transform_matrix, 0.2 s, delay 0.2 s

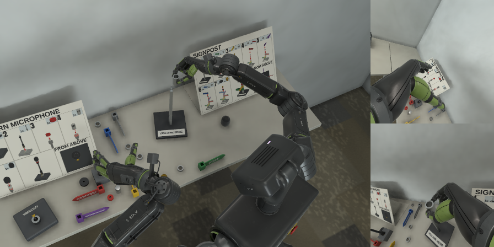R 614 -257 320, 28 71 -65, 93 -36 1, 11, tips 15 28 124, 15 64 125, 6 45 62, -10 43 56, -22 42 51. L 451 183 493, 80 -48 -35, -51 -86 1, 96, tips 15 12 123, 21 -106 124, 4 -106 125, -13 -107 122, -28 -104 102. Base. Camera -91 540 1590, 35 -43 -83, -73 -68 5
right matrix: 0.228 0.932 0.281 0.614 0.605 -0.362 0.709 -0.257 0.763 0.009 -0.646 0.320; gripper: 0.011; thumb: 0.015 0.028 0.124; index: 0.015 0.064 0.125; middle: 0.006 0.045 0.062; ring: -0.010 0.043 0.056; little: -0.022 0.042 0.051
left matrix: 0.303 -0.512 0.804 0.451 -0.167 -0.859 -0.484 0.183 0.938 0.013 -0.345 0.493; gripper: 0.096; thumb: 0.015 0.012 0.123; index: 0.021 -0.106 0.124; middle: 0.004 -0.106 0.125; ring: -0.013 -0.107 0.122; little: -0.028 -0.104 0.102
base: 0.000 0.000 0.000

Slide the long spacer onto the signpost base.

right matrix: 0.228 0.932 0.282 0.620 0.605 -0.362 0.709 -0.238 0.763 0.009 -0.646 0.301; gripper: 0.000; thumb: 0.016 0.040 0.121; index: 0.017 0.053 0.122; little: -0.021 0.042 0.051
left matrix: 0.302 -0.512 0.804 0.452 -0.166 -0.859 -0.485 0.184 0.939 0.013 -0.344 0.493
